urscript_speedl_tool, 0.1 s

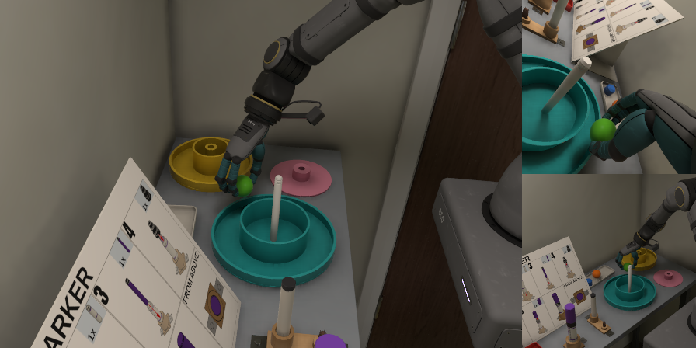R -5 513 688, 0 100 0, -70 0 -72, 32, tips 13 16 104, 17 61 105, 3 61 105. Base. Camera 593, 3 58 81, 100 -5 0

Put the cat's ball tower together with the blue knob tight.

speedl(in_tool([0.001, 0.000, 0.092, 0.00, 0.00, 0.00]), a=5)
rq_move(201)
set_thumb([0.000, 0.000, 0.000])
set_index([0.000, 0.000, 0.000])
set_middle([0.000, 0.000, 0.000])
set_base([0.000, 0.000, 0.00])
